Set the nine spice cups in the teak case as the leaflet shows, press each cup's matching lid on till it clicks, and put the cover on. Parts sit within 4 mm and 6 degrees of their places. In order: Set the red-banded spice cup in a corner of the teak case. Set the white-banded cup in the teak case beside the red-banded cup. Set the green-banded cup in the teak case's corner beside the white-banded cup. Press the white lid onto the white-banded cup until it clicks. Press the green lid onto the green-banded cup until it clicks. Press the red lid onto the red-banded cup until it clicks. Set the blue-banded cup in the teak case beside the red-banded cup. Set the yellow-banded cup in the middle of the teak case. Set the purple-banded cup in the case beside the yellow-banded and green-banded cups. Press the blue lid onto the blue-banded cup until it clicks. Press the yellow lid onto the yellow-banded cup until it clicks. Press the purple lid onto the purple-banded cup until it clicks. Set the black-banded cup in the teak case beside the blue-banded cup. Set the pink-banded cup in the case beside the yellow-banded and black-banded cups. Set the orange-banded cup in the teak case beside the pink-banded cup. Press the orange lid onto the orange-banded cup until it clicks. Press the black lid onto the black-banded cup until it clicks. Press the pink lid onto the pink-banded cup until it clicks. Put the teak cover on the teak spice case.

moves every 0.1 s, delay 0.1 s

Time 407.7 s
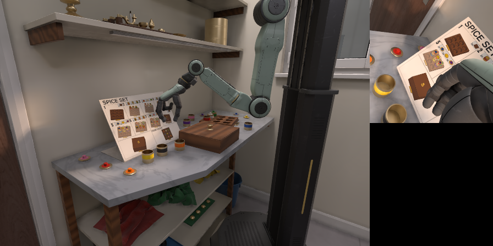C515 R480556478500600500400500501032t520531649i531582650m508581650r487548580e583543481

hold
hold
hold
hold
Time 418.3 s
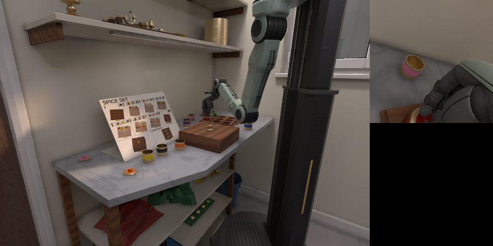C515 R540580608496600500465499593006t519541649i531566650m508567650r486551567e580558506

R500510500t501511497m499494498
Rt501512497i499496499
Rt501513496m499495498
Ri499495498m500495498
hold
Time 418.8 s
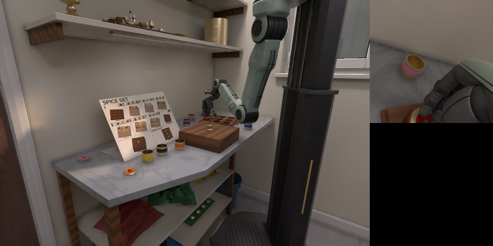C515 R540581608496600500464499593006t519541649i531566650m508566650r486551567e580558506

Rt501510498i499497499m500496499
R499507500500500498500t500503499i500499500m500499499
R499504500500500496500t500499500i500501500m499500500
R499501500m500501500
R500497500500500498500t500499500i500501500m500501500
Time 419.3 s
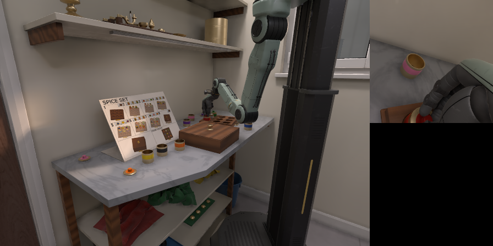C515 R540581608499600499464500593007t519541649i531566650m508567650r486551567e579558507

R501490499t500499500i500501500m500502500
R504483497t500497500i500503500m500503500
R516485490501499500500t500494500i500509500m500508500r500499503
R529492483500498500500t500492500i500511500m500510500r501497507
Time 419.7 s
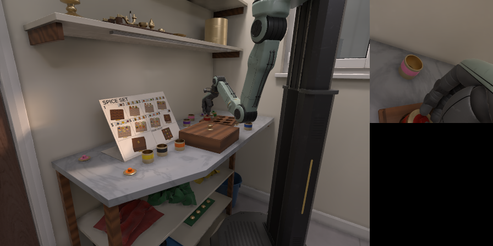C515 R540577607500600500464501593011t519539649i531568650m507569650r486551567e579557508

R541495476499498500500t500491500i500512500m500512500r501498509
R549496472500497500500t500490500i500511500m500511500r501498508
R551497470500497500500t500489500i500511500m501511500r500500505
R552498470499497500500t500489500i500511500m501511500r500500503
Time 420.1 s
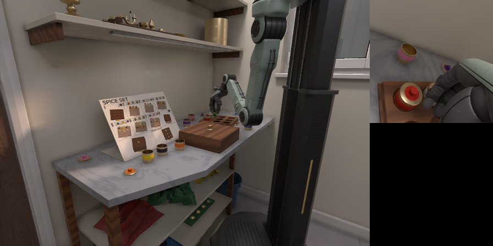C515 R557573597500600501461500592034t519529649i531582650m508582650r487549576e585560498

R552500471499497499500t500488500i500511500m500511500
R551501471499498499500t500488500i500511500m500511500r500500501
R549502471499498499500i500509500m500509500
R548503472499497499500t501496500
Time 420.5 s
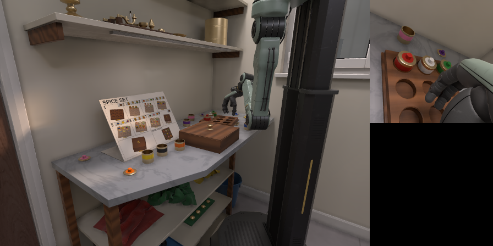C515 R579573584500600501458499591062t519515649i531596650m508596650r487548579e588561486

R546504474
R544507475498498499500
R534511481498498499500
R521514488499498499500
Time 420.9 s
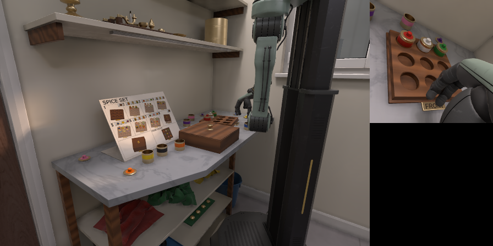C515 R599575572499600501454499589072t520511649i531601650m508601650r487548579e587561480

R510511494
hold
hold
hold
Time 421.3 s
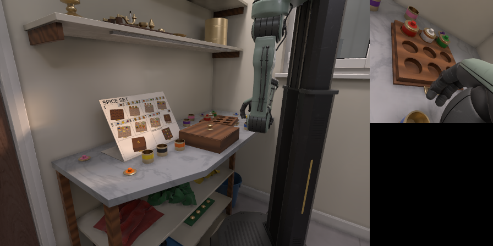C515 R605579569500600500453500588072t520511649i531601650m508601650r487548579e586561478

R500509499t500503500i500497500m500497500
R500518498t500507500i500493500m500494500
R499521498t500510500i500490500m500491500
R499518499t500511500i500489500m500489500
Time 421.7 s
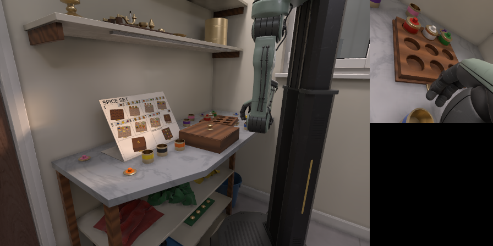C515 R605583568500600500453500588067t520513649i531598650m508599650r487548579e585561477

R500514500t500510500i500489500m500489500
R500509500t500509500i500495500m500495500
R500505500t500498500i499500500m500499500
Rt500502499i499499500m500499499
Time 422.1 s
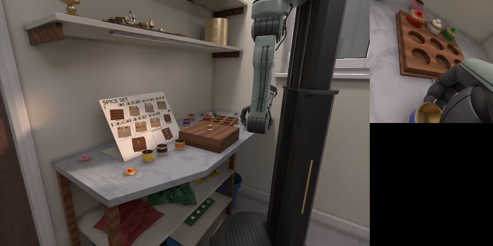C515 R605589568500600500453500588046t520523649i531587650m508588650r487548579e584561474

Rt500507498i499496499m500496498r500500497
R500498500t501511498i500495499m500495499r500500496
R500488500
R499477501500501500500t501511498i500494499m500494499r500500497
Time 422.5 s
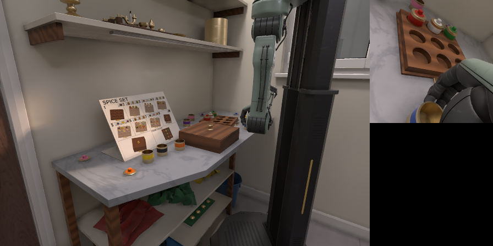C515 R605589568500600500453500588045t520523649i531587650m508588649r487549577e584561474

R494473504500502500500r500500497
R486472508500503500500r500500497
R474470516500504500500r500501497
R464470523500505500500r500501497
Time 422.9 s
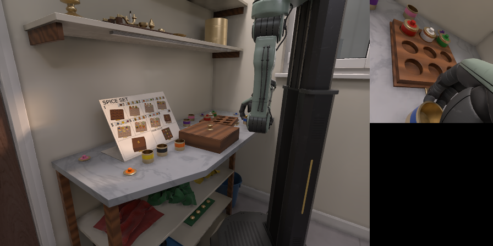C515 R602578570501600500455500589045t520524648i531587650m508588650r487549573e586561477

R458476526500505501500
R456483527500506501500r500501497
R455491528500507501500
R454496529500507501500
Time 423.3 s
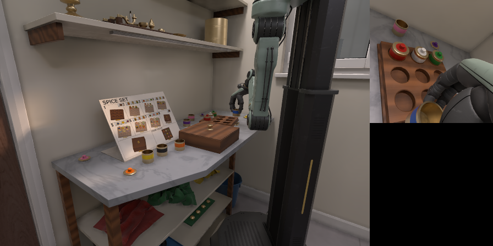C515 R584568581501600499463501593045t520524648i531587650m508588650r487550570e589561487

R453500529501506501500r500502499
R453501529501506501500
R461505524501506501500
R474510516501505500500
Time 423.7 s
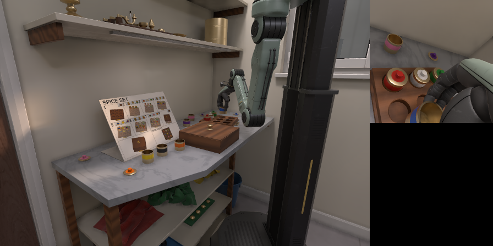C515 R564567594500600499473501596045t520524648i531587650m508588650r487552568e585560498

R487511508
hold
R500501501501500501500
hold
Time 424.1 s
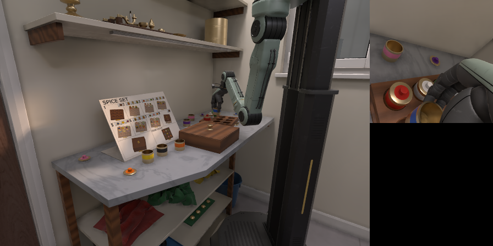C515 R556570599501600499477501597045t520524648i531587650m508588650r487552568e583559501

hold
R500509500
R500518500
R501523500
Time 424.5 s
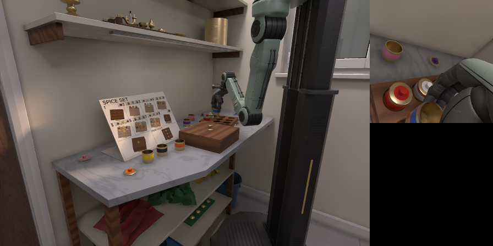C515 R556572599500600500477500597045t520524648i531587650m508588650r487552568e583560500

R501523500
R500520500
R500517500
R500513500
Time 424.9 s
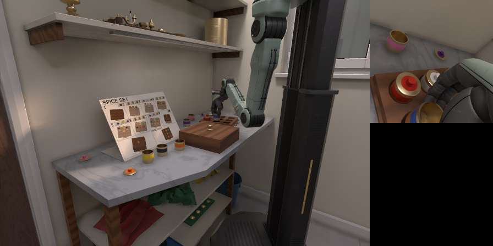C515 R556581599500600499477501597045t520524648i531587650m508588650r487552568e584560495

R500511500
R500510500
R500508500
R500504500
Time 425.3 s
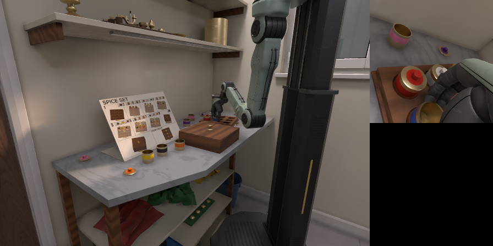C515 R556587599500600500477500597045t520524648i531587650m508588650r487552568e585561493

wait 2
Rt500506500i499497500m500497500
R500500500t499500500i500499500m500499500
Rt500499500i500501500m500501500
R500497500
R500488500500499500500t501500500i500502500m500501500
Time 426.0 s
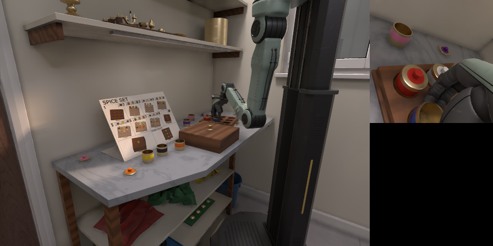C515 R556587600500600500477500597047t519522649i531587650m508588650r487552568e585561493

R499478499500498500500t500499500m500502500
R496476494500495500500t500495500i500505500m500506500r500500501
R491480486500492500500t500492500i500509500m500509500r500498505
R482485473499490500500t500490500i500511500m500510500r500499506
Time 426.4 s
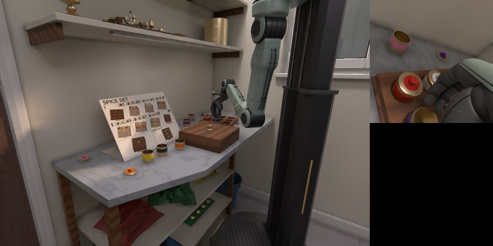C515 R556580598500600500473500596051t520520649i531589650m508591650r487552568e585560495

R474489461499489500500t500493500m500507500r500499506
R469491454500488500500i499505500r500499506
R467491451500487500500t500499500r500498505
R467492450499487501500r500498504
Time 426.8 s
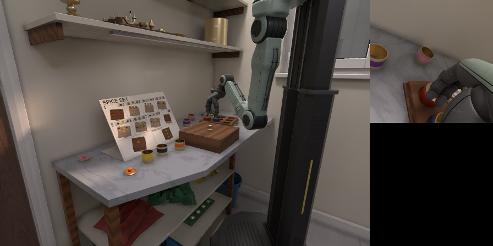C515 R545574583501600501458500591071t520511649i531600650m508601650r487550575e585561487

R467494450498488501500
R466494450499488500500
R466495450499487500500r500500501
R466496449499487501500
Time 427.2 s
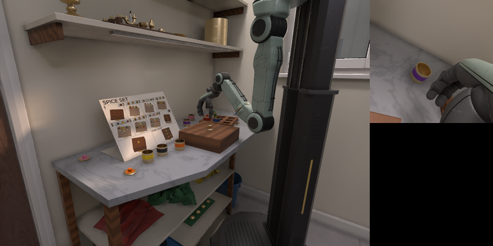C515 R530571561501600501442500581071t520511649i530601650m508601650r487548579e589561478

R467497449499487501500
R467497450498486501500
R467498452498486501500
R466499451499486501500
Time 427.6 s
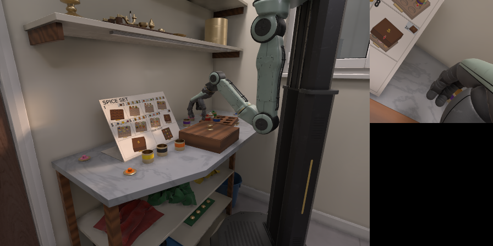C515 R516569539501600501427500568071t520511649i530601650m508601650r487548580e594561476

R466500450499486501500
R466501449498486501500
R466501449498486501500
R465502449499486501500
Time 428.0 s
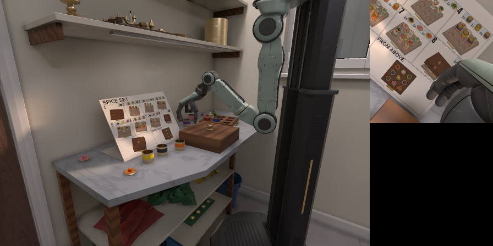C515 R501569517501600501414500551071t520511649i530601650m508601650r487548580e593561478

R465502450499487501500
R465502450499487500500
R465502449498487500500
R465503449498487501500
